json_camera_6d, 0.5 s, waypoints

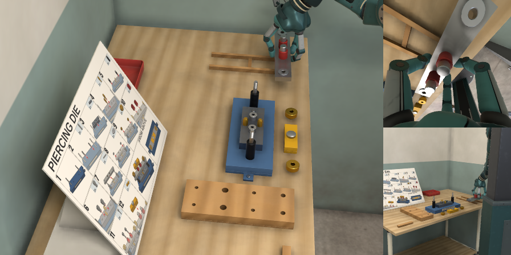R 275 -211 1769, 0 76 66, 99 7 -8, 42, tips 0 -43 152, 19 11 150, -20 12 149. Base. Camera 1849, 0 -76 -66
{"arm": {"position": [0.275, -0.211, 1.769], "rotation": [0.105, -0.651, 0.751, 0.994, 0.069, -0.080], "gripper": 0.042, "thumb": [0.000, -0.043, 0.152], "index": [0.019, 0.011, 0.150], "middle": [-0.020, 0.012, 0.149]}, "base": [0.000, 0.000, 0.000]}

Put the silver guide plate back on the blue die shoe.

{"arm": {"position": [0.262, -0.225, 1.707], "rotation": [0.105, -0.648, 0.755, 0.994, 0.078, -0.071], "gripper": 0.026, "thumb": [0.000, -0.009, 0.140], "index": [0.006, -0.012, 0.138], "middle": [-0.016, -0.007, 0.143]}, "base": [0.000, 0.000, 0.001]}
